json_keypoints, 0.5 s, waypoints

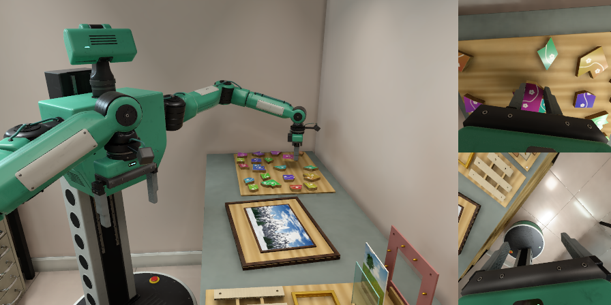R 447 -224 293, 0 -1 -100, 0 -100 1, 110. L 349 796 68, 0 1 -100, 44 -90 -1, 38. Base. Camera 981 -581 638, -57 75 -35, 80 60 -1
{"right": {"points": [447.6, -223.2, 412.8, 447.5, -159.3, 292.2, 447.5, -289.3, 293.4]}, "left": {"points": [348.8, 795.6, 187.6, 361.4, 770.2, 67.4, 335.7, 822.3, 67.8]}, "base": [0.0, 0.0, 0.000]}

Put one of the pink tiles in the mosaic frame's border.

{"right": {"points": [447.6, -223.7, 412.7, 447.6, -159.6, 292.2, 447.5, -289.6, 293.2]}, "left": {"points": [414.8, 602.0, 190.0, 427.2, 581.1, 70.1, 402.1, 622.0, 70.0]}, "base": [0.0, -0.2, 0.000]}
